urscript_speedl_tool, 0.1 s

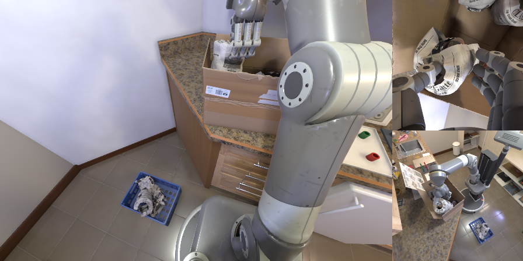R 151 256 575, -1 99 13, 14 13 -98, 60, tips 0 -43 176, 30 41 178, 0 40 178, -30 41 178. Base. Camera 1460, 0 81 59, 100 0 0

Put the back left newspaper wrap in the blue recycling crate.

speedl(in_tool([0.000, -0.002, 0.073, 0.00, 0.00, 0.00]), a=5)
rq_move(154)
set_thumb([0.000, 0.000, 0.000])
set_index([0.000, 0.000, 0.000])
set_middle([0.000, 0.000, 0.000])
set_ring([0.000, 0.000, 0.000])
set_base([0.000, 0.000, 0.00])
